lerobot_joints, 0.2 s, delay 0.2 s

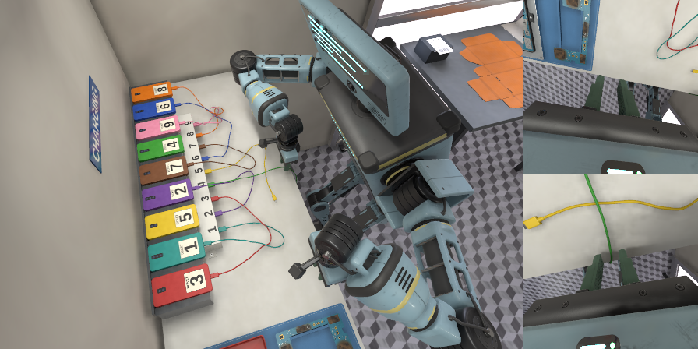R joints 111 32 -94 139 81 -88 108, 295 -101 889, 0 1 -100, -1 -100 -1, 27. L joints 137 72 -81 124 111 -110 54, 370 343 1092, 1 2 -100, -2 -100 -2, 23. Torso joints 407. Base. Camera 566 494 1857, -15 -51 -85, -96 29 0
{"right_j1.pos": 111.4, "right_j2.pos": 32.2, "right_j3.pos": -94.5, "right_j4.pos": 139.4, "right_j5.pos": 81.5, "right_j6.pos": -88.3, "right_j7.pos": 108.2, "right_grip.pos": 24, "left_j1.pos": 136.5, "left_j2.pos": 72.2, "left_j3.pos": -80.8, "left_j4.pos": 123.7, "left_j5.pos": 110.5, "left_j6.pos": -109.9, "left_j7.pos": 54.0, "left_grip.pos": 21, "t1.pos": 406.7, "forward.pos": 0.0, "left.pos": 0.0, "turn_left.pos": 0.0}

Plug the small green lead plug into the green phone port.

{"right_j1.pos": 108.6, "right_j2.pos": 32.1, "right_j3.pos": -97.1, "right_j4.pos": 138.7, "right_j5.pos": 76.8, "right_j6.pos": -87.2, "right_j7.pos": 108.0, "right_grip.pos": 24, "left_j1.pos": 136.6, "left_j2.pos": 72.2, "left_j3.pos": -80.8, "left_j4.pos": 123.7, "left_j5.pos": 110.6, "left_j6.pos": -109.9, "left_j7.pos": 54.0, "left_grip.pos": 21, "t1.pos": 406.7, "forward.pos": 0.0, "left.pos": 0.0, "turn_left.pos": 0.0}
